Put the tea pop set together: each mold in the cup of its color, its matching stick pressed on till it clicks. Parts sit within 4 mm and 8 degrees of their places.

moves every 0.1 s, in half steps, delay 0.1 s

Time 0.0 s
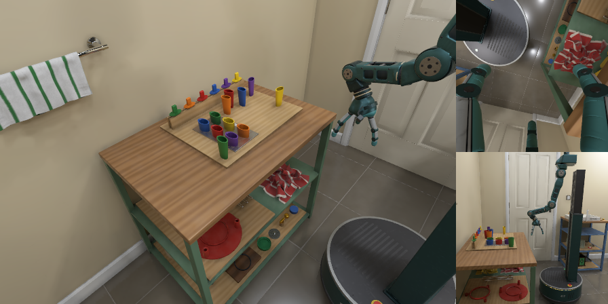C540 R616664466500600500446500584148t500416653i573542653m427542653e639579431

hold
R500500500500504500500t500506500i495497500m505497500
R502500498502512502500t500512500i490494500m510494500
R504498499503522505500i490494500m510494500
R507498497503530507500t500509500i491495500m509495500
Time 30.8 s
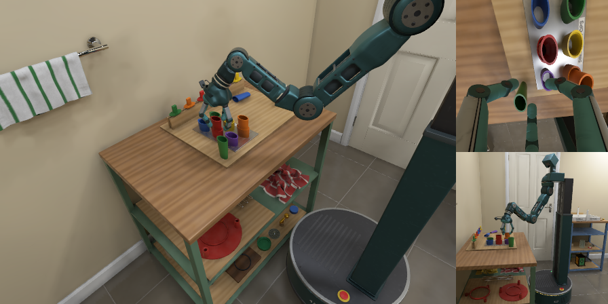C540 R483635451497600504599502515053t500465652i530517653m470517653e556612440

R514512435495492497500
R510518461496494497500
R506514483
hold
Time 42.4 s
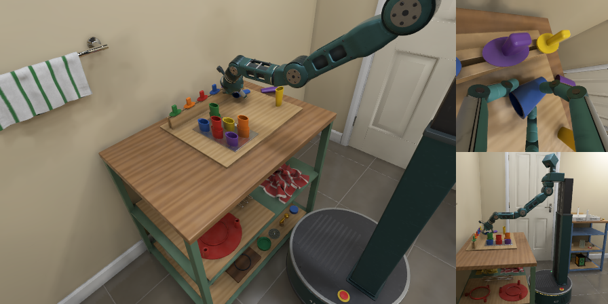C540 R503652547528575560595472490045t500465652i520512649m470517652e554598469

R499482484474504527500
R497484483474502527500
R495484483474500527500
R496486481476500528500
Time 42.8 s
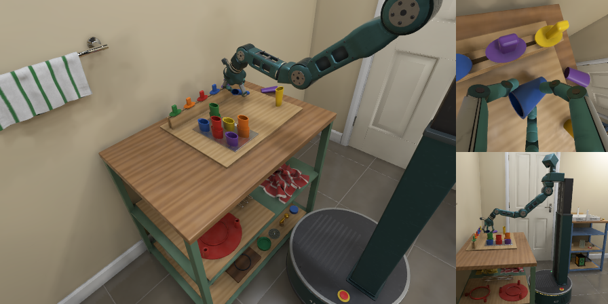C540 R503649543514589544599488491045t500465652i520512649m470517652e560601471

R494486478475500530500
R494486478475498530500
R494484478475496530500
R497486477478496528500
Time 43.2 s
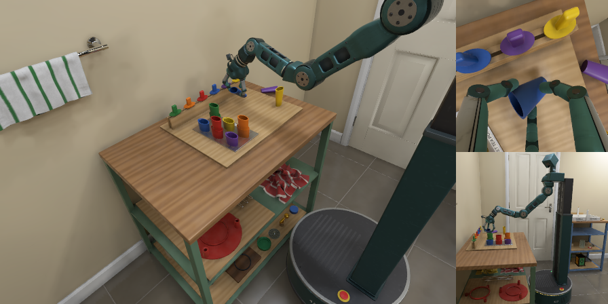C540 R501646539495596528599508492045t500465652i520512649m470517652e565603473

R497482477477496530500
R495482476477496530500
R499482477477496530500
R499480477479496530500
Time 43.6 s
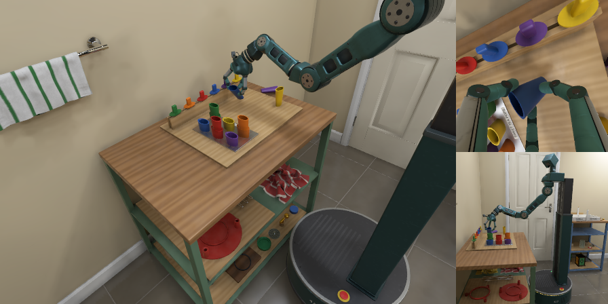C540 R499642533474596511596527492045t500465652i520512649m470517652e570606474

R501480478479496532500
R502482480479496532500
R506486483479498530500
R508492483482498529500
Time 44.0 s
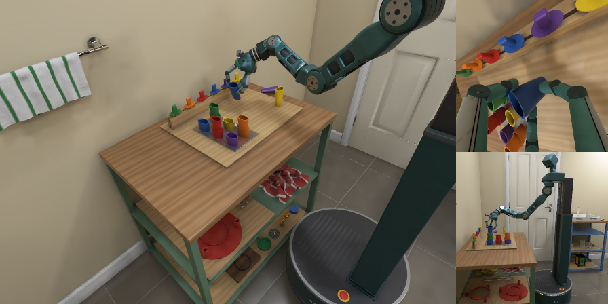C540 R499638528452588496588547489045t500465652i520512649m470517652e576609474

R506496489487498524500
R506502493490500516500
R503502496494500509500
hold
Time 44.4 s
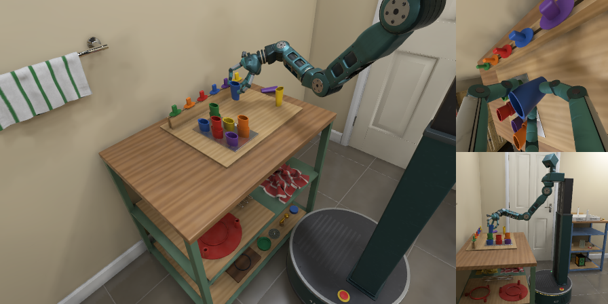C540 R500637525439578487579560485045t500465652i520512649m470517652e580611473

hold
R498500498496506499500
R497504493492514500500
R498510489486522499500
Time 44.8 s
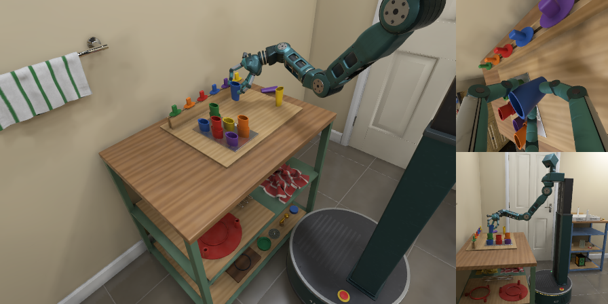C540 R500637525437577486578560482045t500465652i520512649m470517652e581612472

R498516489482528500500
R499524494482526500500
R502530500484522499500
R502538502
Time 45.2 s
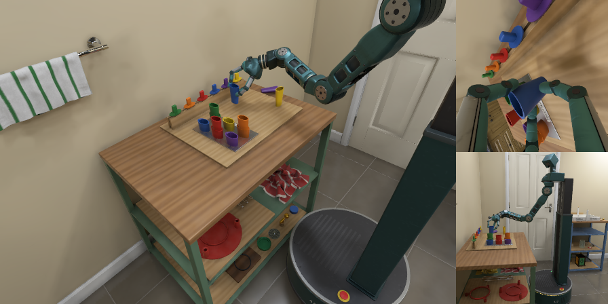C540 R499640523435575489573557462045t500465652i520512649m470517652e582615467

R500544502498506500500
R500538500
R500528500
R500518500
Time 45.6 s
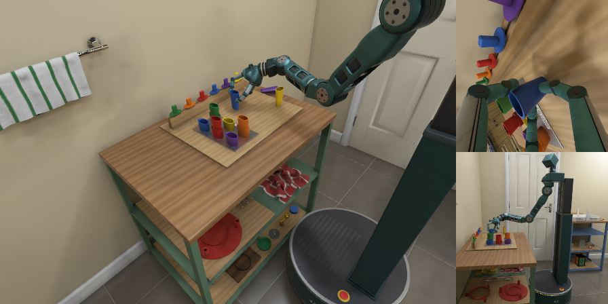C540 R499648524435575490571555456045t500465652i520512649m470517652e583616465

R500512500
R500506500
hold
hold
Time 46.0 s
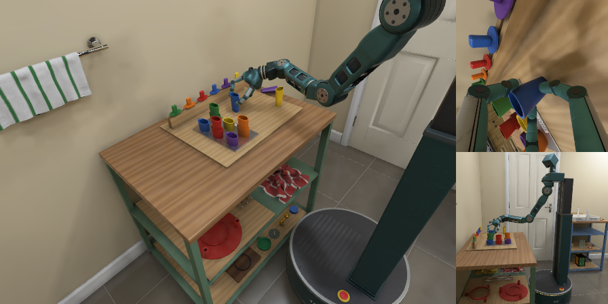C540 R499651524435575490571555456045t500465652i520512649m470517652e583616465

Rt500504499m505497499
Rt500500499m501500500
Rt500499500i501501500m499500500
Rt500499500i502501500m499501500
Rt500498500i503502500m498501500
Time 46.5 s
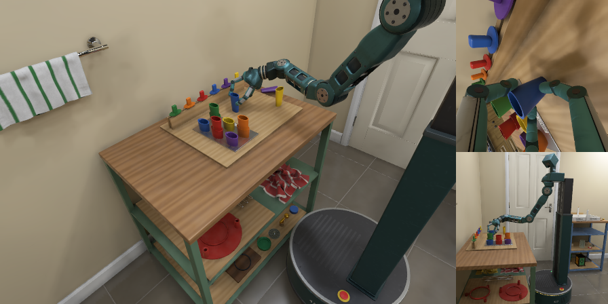C540 R499651524435575490571555456047t500463652i520512649m469518652e583616465

Rt500498500i503502500m498501500
Rt500491500i513508502m492504500
Rt500487500i518511502m489506500
Rt500490500i517510502m491505500
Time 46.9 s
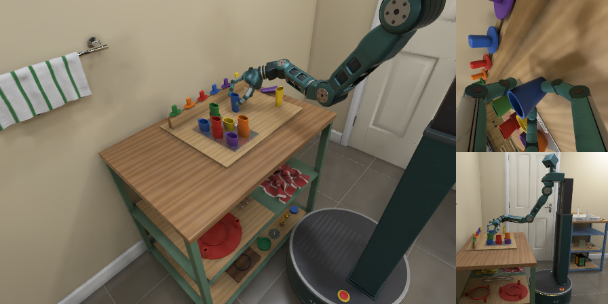C540 R499651524435575490571555456055t500460652i525514650m466520652e583616465

Ri511506501
hold
hold
hold
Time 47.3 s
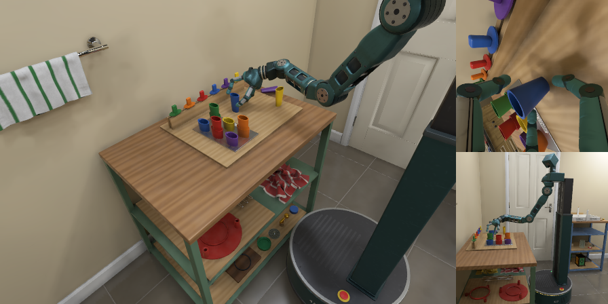C540 R499651524435575490571555456081t500450652i542524652m457525652e583616465

Ri501501500
R500486500
R500466500
R498456500501496494500
R498464498504490480500
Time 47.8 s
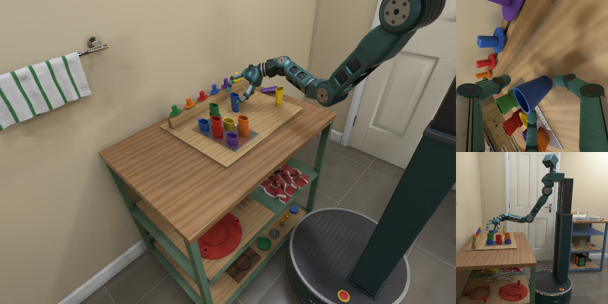C540 R499647524435575490571555456082t500450652i543525652m457525652e583616465

R496472499509488469500
R494478499512486464500
R495480497512486464500
R493482492512486464500
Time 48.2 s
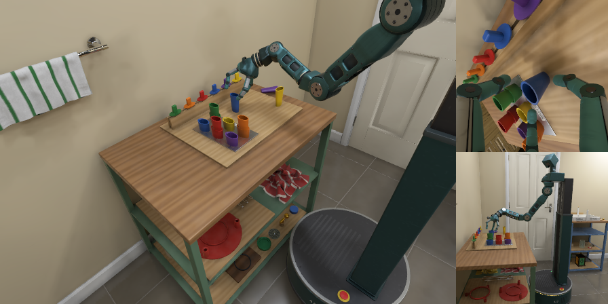C540 R499642523454588490585541466082t500450652i543525652m457525652e578612469

R492482490510486463500
R490484490510484463500
R490486490512484464500t500505500i495497500m505497500
R488490487512486464500t500511500i490494500m510494500
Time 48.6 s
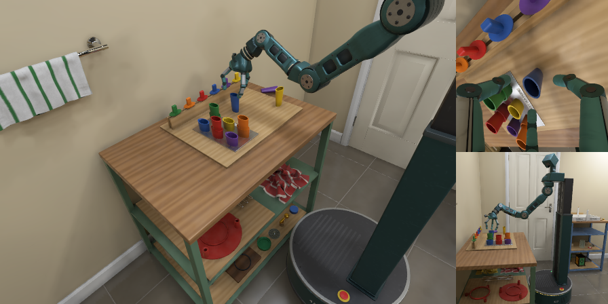C540 R498638522479598494596519478082t500450652i543525652m457525652e569606473

R490494490509488469500t500512500i490494500m510494500
R493498492507490477500t500504500i498499500m502499500
R497502495505494487500t500504499i495497499m505497499
Rt500502500i499499500m502499500
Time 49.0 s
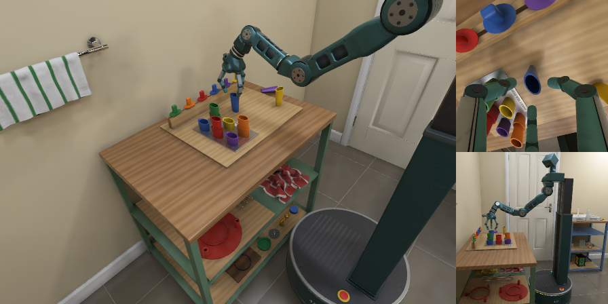C540 R497637520499600499599501487063t500461652i535520652m465520652e560599473

Rt500504500i496498500m504498500
Rt500501500i499499500
Rt500504500i494496499m506496499
R500506500500498500500t500500501i500500501m501500500
R500516502500494500500t500504500i496498500m505497499
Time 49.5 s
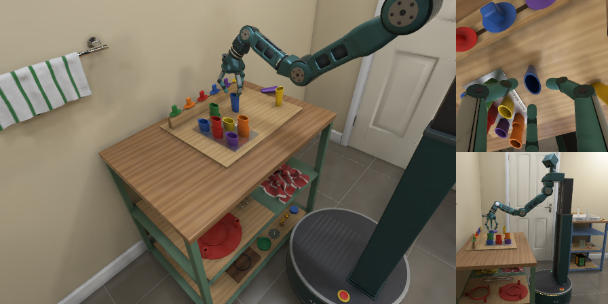C540 R497638520500600500599500487055t500464652i531518652m470518652e559599473

R500524502500492500500t500501501i500500501m501500501
R500526500500494500500t500502500i498499500m501499500
R500526500t500505499i494497499m505497499
R500522500500498500500t500504500i497498500m502499500
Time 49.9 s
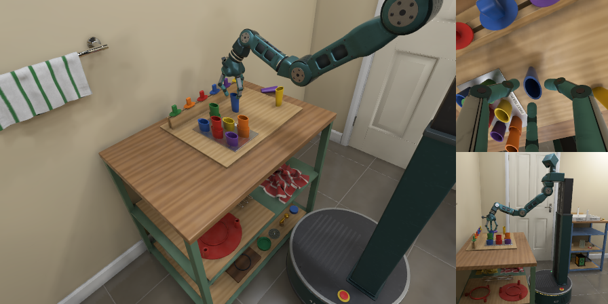C540 R497642520500600500600500491049t500467653i529517652m472516652e560599473

R500514500t500504499i497498499m504498499
R500506500t500500501i500500501m499500501
hold
R500500500
